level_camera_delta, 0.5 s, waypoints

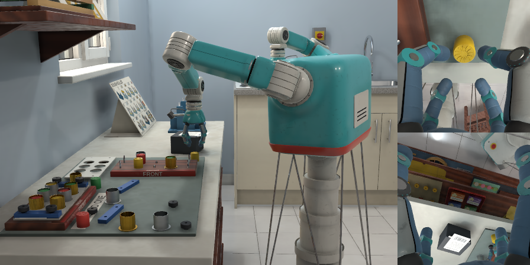R 326 200 1902, 0 100 0, -53 0 -85, 126, tips 0 -73 123, 72 0 123, 0 72 123, -72 0 123. L -22 376 1665, 0 100 1, -67 0 74, 46, tips 0 30 123, 29 0 123, 0 -30 123, -29 0 123. Base. Camera 457, 0 20 98, 100 2 0

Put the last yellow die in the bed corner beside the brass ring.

R500500500 L499549500500500500501t500499501i500500500m500501500r500500500
